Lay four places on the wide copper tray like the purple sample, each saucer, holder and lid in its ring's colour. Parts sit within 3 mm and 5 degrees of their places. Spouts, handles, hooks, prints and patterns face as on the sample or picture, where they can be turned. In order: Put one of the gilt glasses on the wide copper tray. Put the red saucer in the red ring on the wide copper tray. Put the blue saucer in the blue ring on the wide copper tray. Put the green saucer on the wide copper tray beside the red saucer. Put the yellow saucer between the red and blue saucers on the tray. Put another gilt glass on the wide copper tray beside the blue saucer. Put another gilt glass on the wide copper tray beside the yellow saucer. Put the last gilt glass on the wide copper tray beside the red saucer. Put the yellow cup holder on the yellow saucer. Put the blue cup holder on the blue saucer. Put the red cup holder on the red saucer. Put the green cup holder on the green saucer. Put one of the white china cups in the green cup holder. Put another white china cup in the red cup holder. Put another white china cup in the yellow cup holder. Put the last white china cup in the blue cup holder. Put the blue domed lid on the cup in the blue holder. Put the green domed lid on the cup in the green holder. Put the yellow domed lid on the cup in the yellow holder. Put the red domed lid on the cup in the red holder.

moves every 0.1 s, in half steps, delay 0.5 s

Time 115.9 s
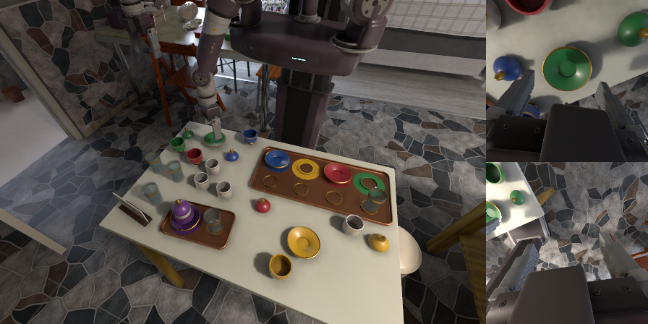C548 R410586467499600500417499555094e456475470 L467641421500600500453500588094e503524421

L503510499
hold
L502498501
hold
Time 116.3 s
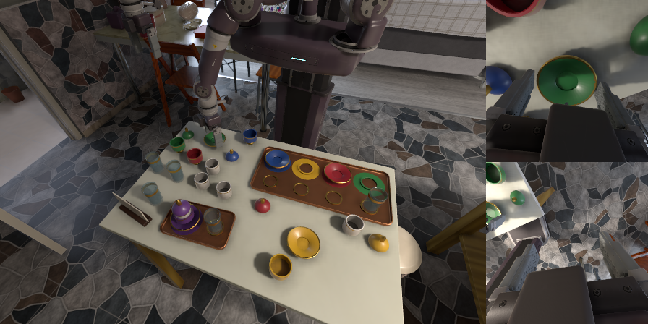C548 R410586467499600500417499555094e456475470 L466652421500600500453500588094e502534421

L502498501500500500486
hold
hold
hold
hold
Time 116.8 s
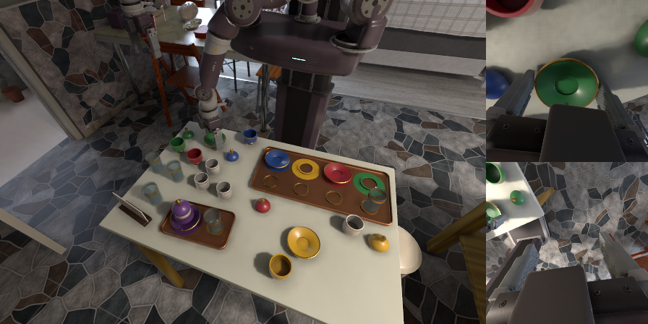C548 R410586466499600500417499555094e456475470 L466654421500600500453500588094e502536421

L504498500500500500490
hold
L502498501
hold
L502494501
L503476499500496500500
